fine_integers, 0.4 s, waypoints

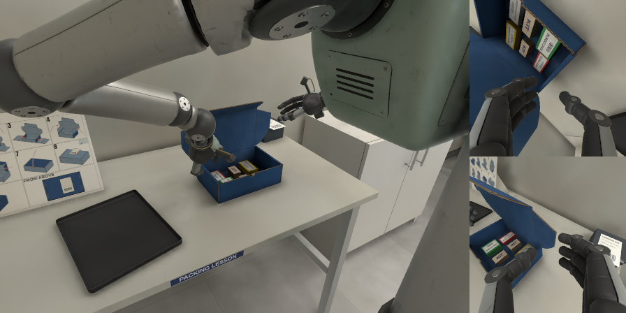R 586 -199 212, 66 56 -50, 68 -73 8, 36, tips 0 -27 145, 23 26 147, 0 26 146, -23 25 146. L 524 140 130, 54 -27 -80, -40 75 -53, 36, tips 0 28 145, 23 -26 147, 0 -26 147, -23 -26 146. Base. Camera -189 439 577, 76 -43 -48, -48 -88 2
58598,-19903,21153,-22969,-9670,-13699,3561,0,-2741,14472,2303,2581,14677,0,2590,14649,-2303,2530,14626,52364,14023,13014,-7594,24985,-6080,3618,0,2824,14486,2303,-2612,14686,0,-2563,14662,-2303,-2587,14644,0,0,0

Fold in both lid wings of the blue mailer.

58852,-20271,20753,-23247,-9381,-12617,3564,0,-2798,14464,2303,2562,14599,0,2598,14643,-2303,2538,14621,52067,15556,14014,-12973,23347,-10150,3578,0,2785,14465,2303,-2586,14692,0,-2547,14666,-2303,-2562,14665,15,10,-1
